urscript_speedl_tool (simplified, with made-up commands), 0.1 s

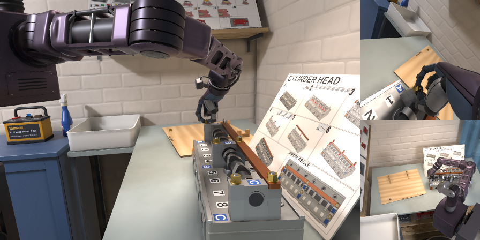R 76 165 709, -1 100 0, -34 0 94, 1, tips 9 29 91, 21 47 93, 6 38 58, -8 34 53, -18 34 48. Base. Camera 294, -1 21 98, 100 5 0

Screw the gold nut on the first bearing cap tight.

speedl(in_tool([0.000, 0.000, 0.000, 0.00, 0.00, 0.00]), a=5)
rq_move(255)
set_thumb([0.000, 0.000, 0.000])
set_index([0.000, 0.000, 0.000])
set_middle([0.000, 0.000, 0.000])
set_ring([0.000, 0.000, 0.000])
set_little([0.000, 0.000, 0.000])
set_base([0.000, 0.000, 0.00])
